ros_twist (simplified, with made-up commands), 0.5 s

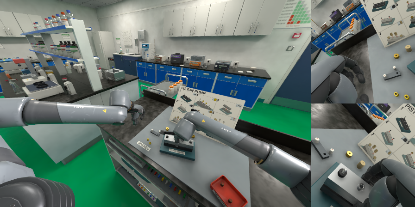R 560 83 74, -1 0 -100, 99 14 -1, 35, tips 16 21 123, 26 72 124, 6 73 124, -15 73 121. L 513 307 187, 1 -1 -100, -99 -12 -1, 11, tips 17 -27 108, 26 -65 109, 6 -44 75, -13 -41 67. Base. Camera 133 36 584, 78 34 -52, 40 -92 0

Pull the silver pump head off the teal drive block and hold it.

right_twist: {linear: {x: -0.002, y: 0.000, z: 0.014}, angular: {x: 0.00, y: 0.00, z: 0.00}}
right_gripper: {position: 0.020}
right_thumb: {thumb_x: 0.000, thumb_y: 0.002, thumb_z: 0.000}
right_index: {index_x: -0.001, index_y: -0.002, index_z: -0.001}
right_middle: {middle_x: 0.000, middle_y: -0.003, middle_z: 0.000}
right_ring: {ring_x: 0.000, ring_y: 0.000, ring_z: 0.000}
left_twist: {linear: {x: 0.000, y: 0.000, z: 0.000}, angular: {x: 0.00, y: 0.00, z: 0.00}}
left_gripper: {position: 0.011}
left_thumb: {thumb_x: 0.000, thumb_y: 0.000, thumb_z: 0.000}
left_index: {index_x: 0.000, index_y: 0.000, index_z: 0.000}
left_middle: {middle_x: 0.000, middle_y: 0.000, middle_z: 0.000}
left_ring: {ring_x: 0.000, ring_y: 0.000, ring_z: 0.000}
cmd_vel: {linear: {x: 0.000, y: 0.000}, angular: {z: 0.000}}
